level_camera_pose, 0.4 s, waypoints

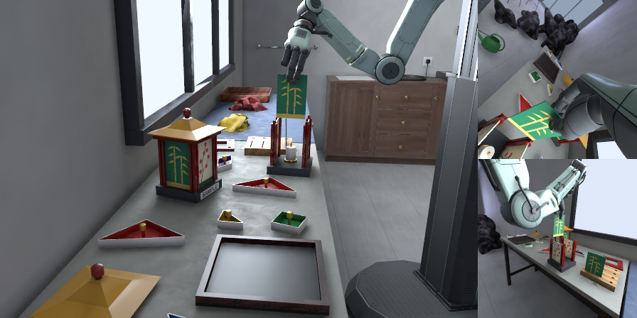R 177 176 1433, -27 96 -1, -18 -6 -98, 0, tips 20 46 149, 31 64 151, 8 64 149, -13 51 67. Base. Camera 515, 0 30 95, 100 0 0
R544544608473596499482494402000t500500500i500500500m500500500r500500500 B500500500

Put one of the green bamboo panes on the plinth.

R544546608473596499482494402000t500507498i499496499m500496498r500499500
